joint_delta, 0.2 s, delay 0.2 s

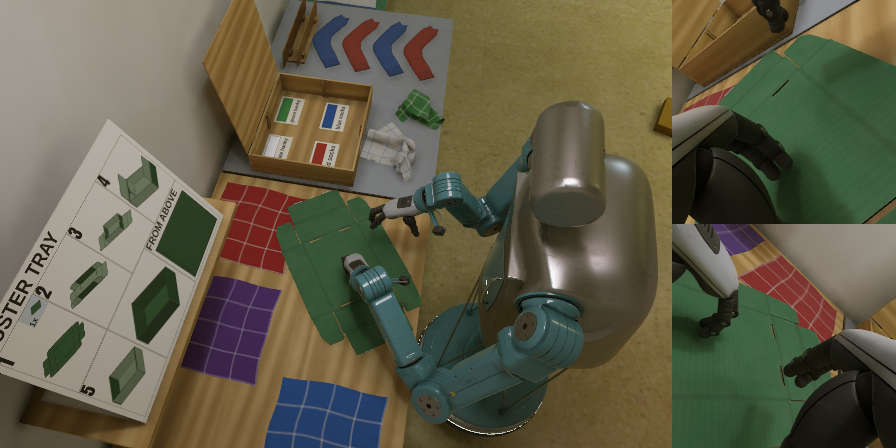R joints 21 -6 -35 136 -21 -115 21, 403 -74 106, 0 0 -100, 100 0 0, 96, tips 15 -12 123, 21 106 124, 4 106 125. L joints 35 20 -36 112 37 -81 -5, 470 63 29, 0 0 -100, -63 78 0, 57, tips 15 -11 124, 21 -83 125, 4 -83 125. Torso joints 251. Base. Camera 375 628 1256, 14 -50 -85, -97 -26 0

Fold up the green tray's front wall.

L493501498493497512495501t500500500i500500500m500500500
